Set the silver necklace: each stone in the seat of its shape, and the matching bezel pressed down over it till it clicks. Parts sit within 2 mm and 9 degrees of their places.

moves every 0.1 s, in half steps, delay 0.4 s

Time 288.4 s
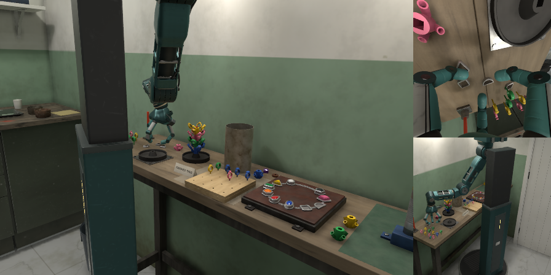C515 R447591566473596496405472486053t500464641i529517639m471517638e466527503

hold
R503500500503490497500t500504498i496498498m505497498
R506502500506480492500
R508504501510464484500t500504498
R513504502513448473500i497498499m504498499
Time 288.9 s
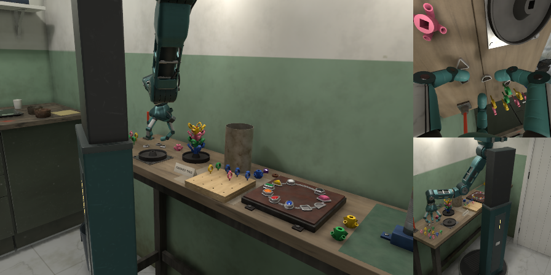C515 R447589566473596496405472486051t500466639i529517639m471517638e466527503

R518506503513434473500i496498500m503498500
R521508503512426477500t500501500
R524508503508422485500t500504500i498499500
R524508503505424490500t500503500i498499499m502499499
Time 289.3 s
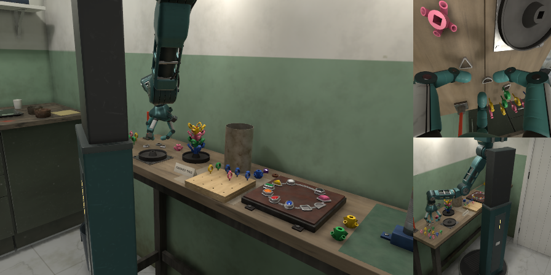C515 R448589566479598496407479470043t500470637i526515637m475515637e465528501

R520506504503438495500i499500500m501500500
R514504504502454499500i498499499m502499499
R508504501500474500500t500501500i501500500m499500500
R503502500500490500500
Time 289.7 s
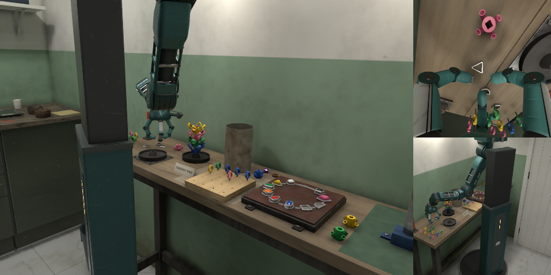C515 R453591567498600499434498425037t500472636i523513637m478513637e467532493

Ri501500500
hold
R502500499
hold
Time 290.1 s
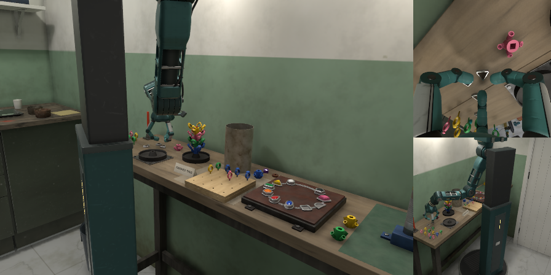C515 R456592568500600500465500406033t500474636i521512636m479512636e470535489

hold
hold
R499514498t500499500i501500500m499500500
R497526497
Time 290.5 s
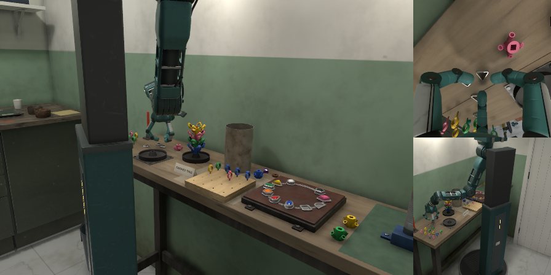C515 R457592568500600500466500406034t500475636i522513636m478513636e470535489

R497530497
R499528498
R500520500
R500510500
R500504500
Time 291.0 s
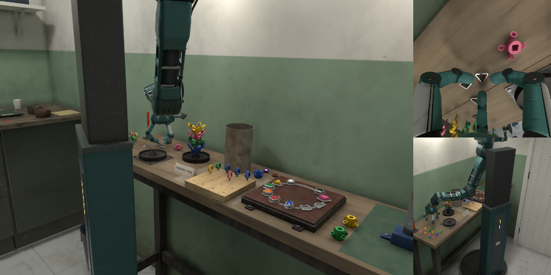C515 R456595568500600500466500406035t500474636i523513636m477513636e470535488

hold
hold
Rt500503500i498499500m502499500
Rt500505500i496497500m504498500
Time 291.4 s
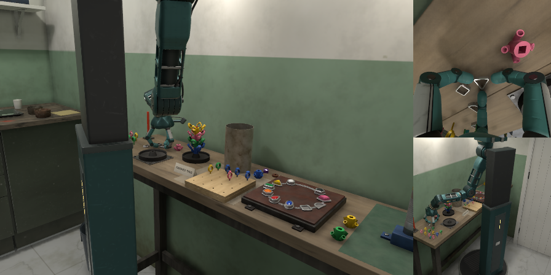C515 R456599568500600500466500406036t500474636i523513636m477513636e470535489

Rt500505500
Rt500504500i496497500m504498500
Rt500498500i500500499m504498500
Rt500499500i499499500m501500500
Rt500501498i496498498m503499498
